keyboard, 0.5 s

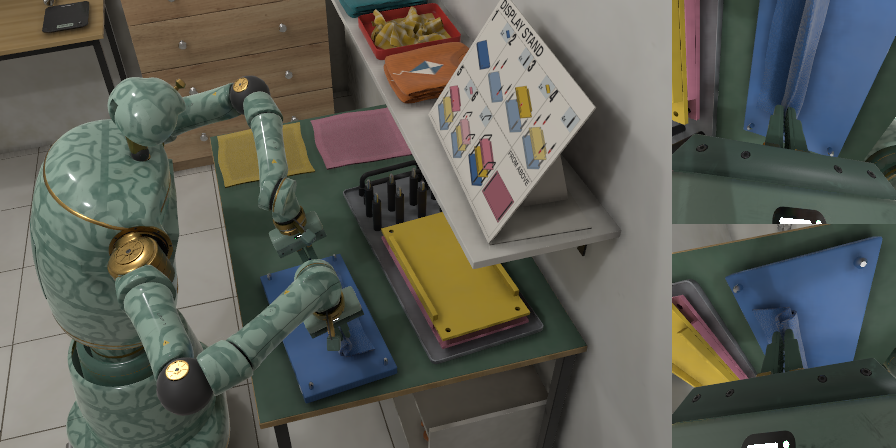R -65 1148 931, 16 96 23, -92 23 -31, 4. L -128 1147 1123, 28 96 -8, -92 24 -32, 4. Base. Camera 1237, -5 67 74, 100 7 0

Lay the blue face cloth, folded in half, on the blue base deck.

R> a22 f19 s8 i2 l5 x3 L> a21 f19 s7 i1 l5 x4
